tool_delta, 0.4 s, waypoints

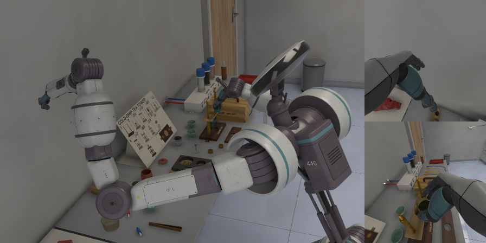R 129 977 2046, -55 78 29, 46 0 89, 49, tips 21 19 153, 33 88 155, 9 89 154. L -498 586 1349, -13 77 62, 98 0 20, 119, tips 21 14 152, 30 -130 154, 6 -130 154. Base. Camera 1189, -4 47 88, 100 8 0

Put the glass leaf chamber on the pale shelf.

R519502533500501500485t502519497i500490498m499492498 L500500499500500500500t500500500i500500500m500500500 B500500500
